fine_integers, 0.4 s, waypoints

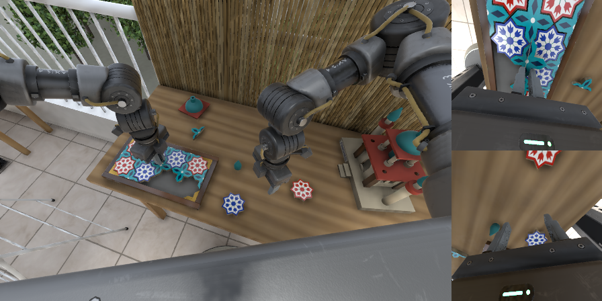R 358 -161 84, 1 0 -100, -96 -29 -1, 69. L 482 160 70, 0 0 -100, 85 -53 0, 9. Base. Head -8 57. Camera 119 -9 648, 53 -7 -84, -13 -99 0
35796,-16069,8404,-25201,18650,-30,6898,48152,16045,7025,-27452,-15262,11,904,0,0,0,-1349,10018

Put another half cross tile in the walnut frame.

34186,-24842,5208,-21467,22895,27,6898,42180,17540,6421,-26847,-16316,13,0,0,0,0,-1342,10017
